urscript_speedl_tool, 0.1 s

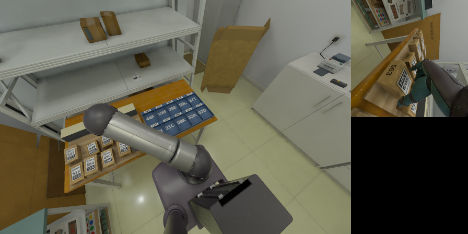R -255 799 304, -31 79 53, -86 0 -51, 64, tips 15 -7 124, 15 100 125, 7 44 75, -10 40 66, -21 39 60. Base. Camera 1619, 0 83 56, 100 0 0

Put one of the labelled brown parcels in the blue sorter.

speedl(in_tool([0.000, 0.000, 0.000, 0.00, 0.00, 0.00]), a=5)
rq_move(86)
set_thumb([0.000, 0.000, 0.000])
set_index([0.000, 0.000, 0.000])
set_middle([0.000, 0.000, 0.000])
set_ring([0.000, 0.000, 0.000])
set_little([0.000, 0.000, 0.000])
set_base([0.000, 0.000, 0.00])
